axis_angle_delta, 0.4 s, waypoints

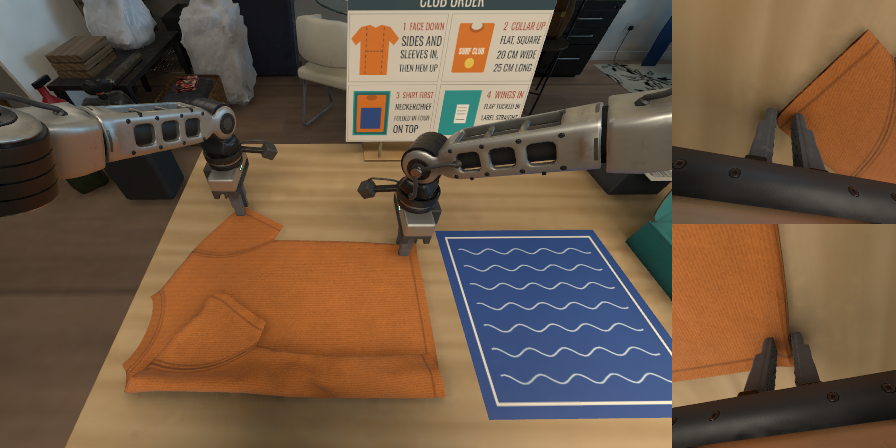R 466 -134 814, -4 0 -100, 100 1 -4, 18. L 573 212 814, -3 0 -100, -100 0 3, 18. Base. Head 0 50. Camera 117 0 1296, 64 0 -77, 0 -100 0

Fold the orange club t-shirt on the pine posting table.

right position: -0.5 0.0 -0.1; rotation: 0.06 0.05 -1.00 0.5; gripper: 1.0
left position: -0.4 0.0 -0.1; rotation: 0.01 0.34 0.94 0.1; gripper: 1.0
base: 0.0 0.0 0.0
head: 0.0 0.1
